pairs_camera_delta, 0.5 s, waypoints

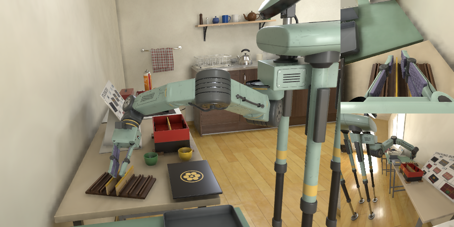R -166 181 868, -15 84 -52, -96 -1 27, 19. Base. Camera 1290, -7 -96 -28

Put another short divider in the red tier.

position x=+4 y=+34 z=+10 | base forward=+0 left=+0 turn_left=+0.0
